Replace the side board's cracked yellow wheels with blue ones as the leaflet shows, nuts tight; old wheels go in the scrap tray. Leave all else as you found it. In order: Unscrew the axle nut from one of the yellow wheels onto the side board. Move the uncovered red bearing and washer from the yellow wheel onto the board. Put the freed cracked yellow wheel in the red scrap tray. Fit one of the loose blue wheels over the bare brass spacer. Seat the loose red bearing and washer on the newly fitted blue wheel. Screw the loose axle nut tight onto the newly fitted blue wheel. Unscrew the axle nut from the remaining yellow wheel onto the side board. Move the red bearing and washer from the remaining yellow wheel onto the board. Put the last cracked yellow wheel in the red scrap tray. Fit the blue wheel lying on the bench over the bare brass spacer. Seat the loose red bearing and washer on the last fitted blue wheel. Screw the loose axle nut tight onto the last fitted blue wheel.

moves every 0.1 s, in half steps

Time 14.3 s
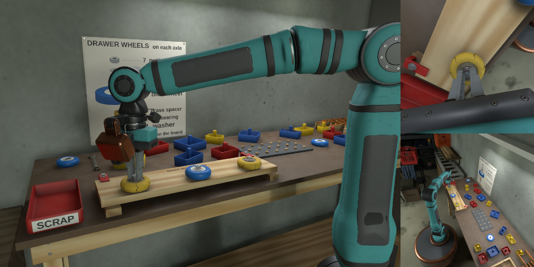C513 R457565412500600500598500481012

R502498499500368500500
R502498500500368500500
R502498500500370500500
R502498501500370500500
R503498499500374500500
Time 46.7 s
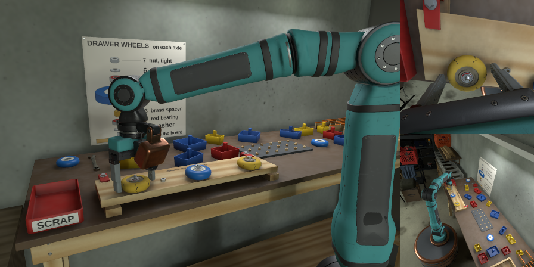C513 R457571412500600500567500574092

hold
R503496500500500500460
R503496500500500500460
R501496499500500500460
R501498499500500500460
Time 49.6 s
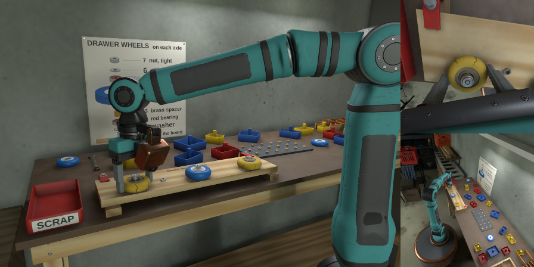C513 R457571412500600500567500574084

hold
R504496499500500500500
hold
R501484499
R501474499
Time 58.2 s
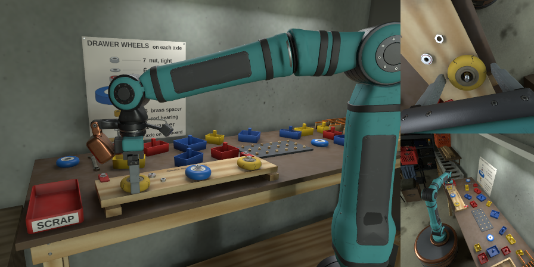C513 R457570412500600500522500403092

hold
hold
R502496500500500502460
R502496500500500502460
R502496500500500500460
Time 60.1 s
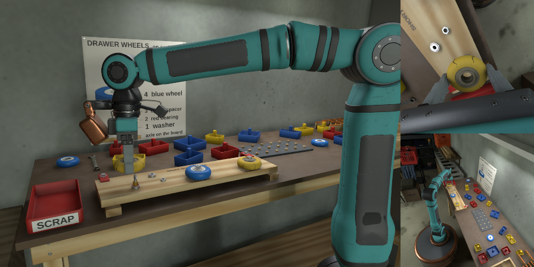C513 R452557412500600500525500403074

R376476493500448500500
R364488492500430500500
R363496493499418502500
R363506493501412503500
R368518493500412503500
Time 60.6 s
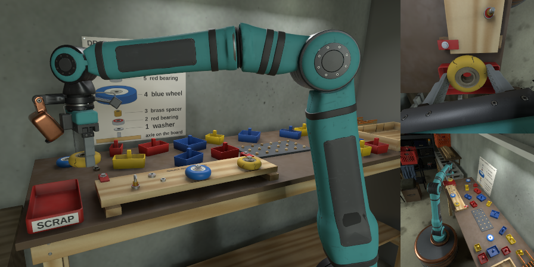C513 R424555411500600500568500427074

R388540495501416501500
R414560496500424500500
R450564496500446500500
R477554498498466501500
R495532498
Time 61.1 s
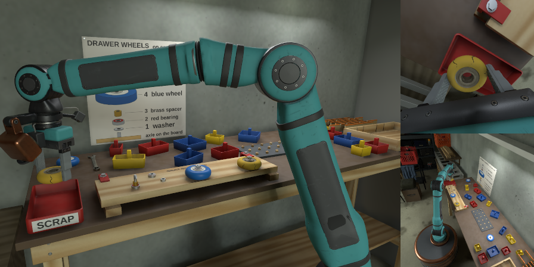C513 R406566410501600500595500467074

R502512499
hold
hold
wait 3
R504494501
hold
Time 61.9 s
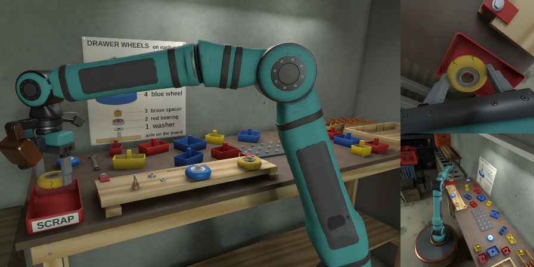C513 R406568410500600500595500470074

hold
hold
hold
R503510501
R501526504
R501546504
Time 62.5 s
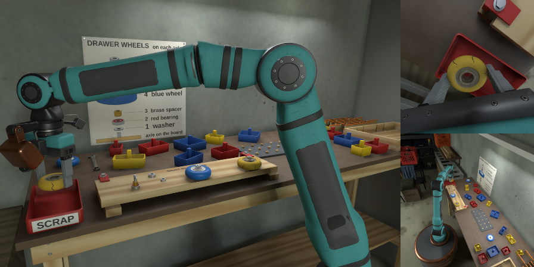C513 R406571410500600500595500470074

R501556502
R502550499
R504538499
R504520499
hold
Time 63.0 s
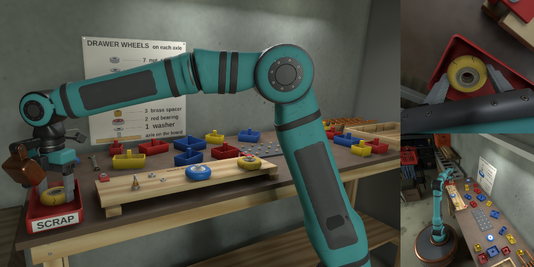C513 R406580410500600500595500470074

hold
hold
R502498499500500500510
hold
hold
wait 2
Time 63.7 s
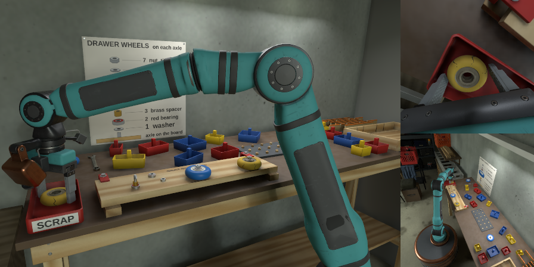C513 R406580410500600500595500470084

hold
R503482501
R503464501
R503438501
R501416504501500502512
R494400521
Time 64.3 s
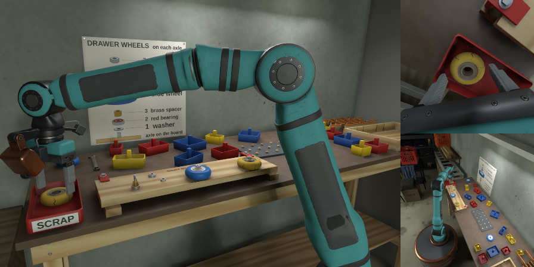C513 R406572411500600500595500470094

R486396542500502500500
R475414575500504500500
R465438599
R459466619502504499500
R456482626502506499500
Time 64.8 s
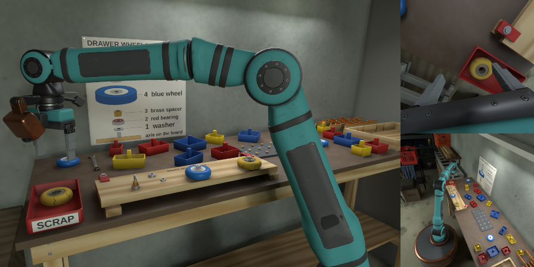C513 R400556426500600500595500468096

R455494629502506499500
R455496628500506500500
R456498626500506500500
R455498627501506502500
R456502628503506501500
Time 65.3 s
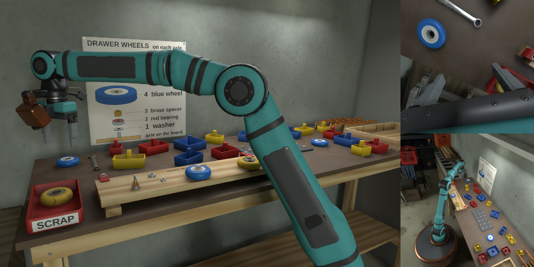C513 R390555453500600499593500464096

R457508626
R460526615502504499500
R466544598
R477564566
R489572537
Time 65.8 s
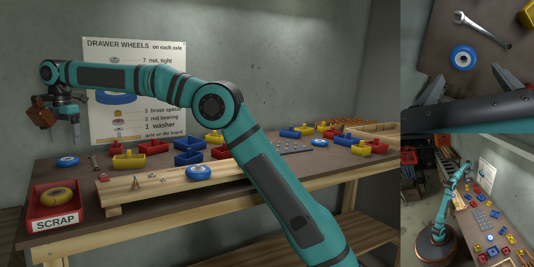C513 R381562477500600500592500461096

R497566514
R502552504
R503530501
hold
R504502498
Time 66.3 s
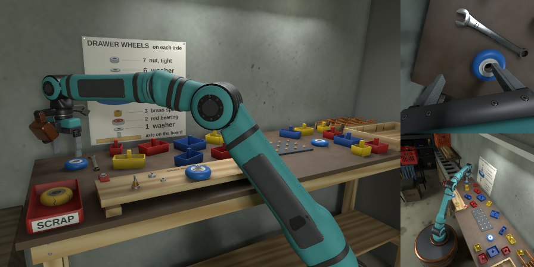C513 R380573478500600500592500461096

hold
hold
hold
R513496495
R525496487
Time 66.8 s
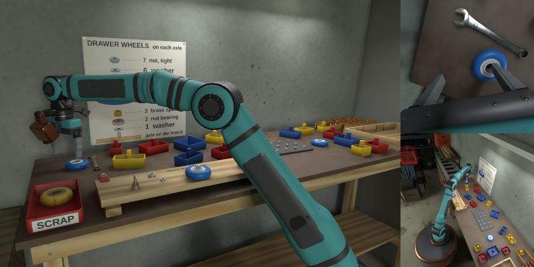C513 R381573478500600500592500461096

R544496475
R556496468
R556496468
R546496474
R526498485
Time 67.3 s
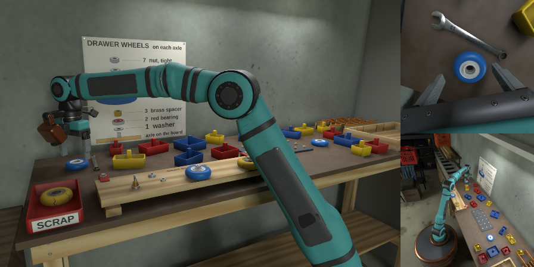C513 R391573472500600501592500461096

hold
hold
hold
hold
R502502499
R502512499
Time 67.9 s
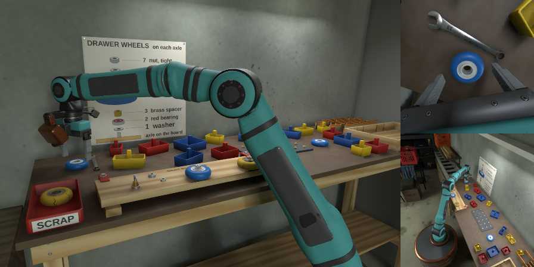C513 R391574472500600500592500461096

R502524499
R503532501
R503532501
R503526501
R504514498
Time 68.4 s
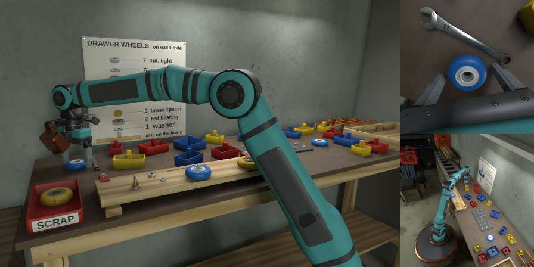C513 R391580472500600500592500461096

hold
hold
R502496499498502501460
R502496499498502501460
R503498501500500500460
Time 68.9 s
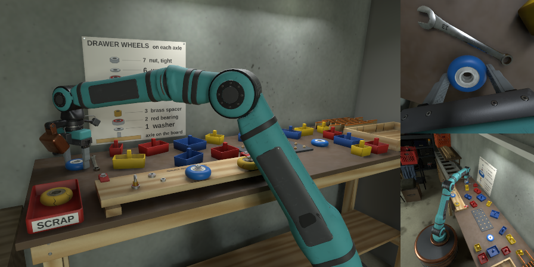C513 R392581472500600500592500460075

R503498501501500502490
R502498499501500502490
R502496499500500500490
hold
hold
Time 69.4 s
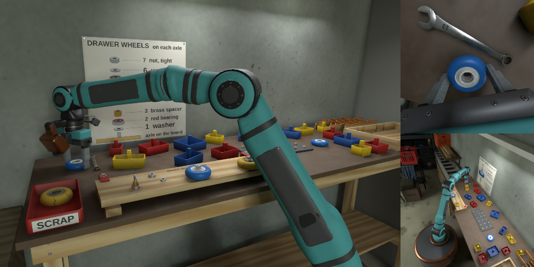C513 R391581472500600500592500461075

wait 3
R502482499
R502462499
R504432498
R507408497
R518390486500496500500
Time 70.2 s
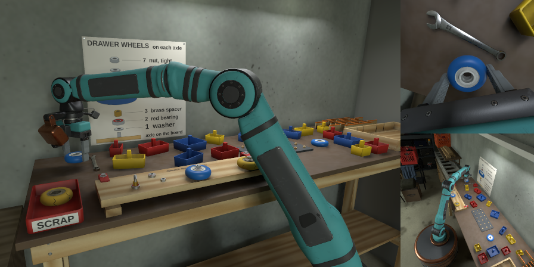C513 R392572472500600500592500461075

R536384472500490500500
R559398449500478500500
R581422429500464500500
R596454414500448500500
R604478408500438500500
